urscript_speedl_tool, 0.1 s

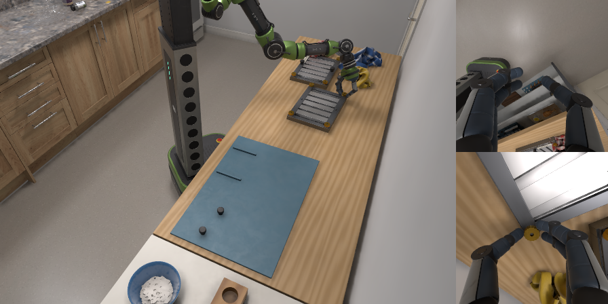R 596 998 1475, 0 100 1, -64 -1 77, 23, tips 0 -22 144, 12 15 145, -12 22 147. L 151 906 2305, 0 100 0, 93 0 37, 30, tips 0 24 145, 12 -23 146, -12 -23 147. Base. Camera 1904, 0 69 72, 100 0 0

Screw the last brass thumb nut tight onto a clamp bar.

speedl(in_tool([0.000, 0.000, 0.000, 0.00, -0.01, -0.10]), a=5) # right
rq_move(206) # right
set_thumb([0.000, 0.000, 0.000]) # right
set_index([0.000, 0.000, 0.000]) # right
set_middle([0.000, 0.000, 0.000]) # right
speedl(in_tool([0.000, 0.000, 0.000, 0.00, 0.00, 0.00]), a=5) # left
rq_move(195) # left
set_thumb([0.000, 0.000, 0.000]) # left
set_index([0.000, 0.000, 0.000]) # left
set_middle([0.000, 0.000, 0.000]) # left
set_base([0.000, 0.000, 0.00])
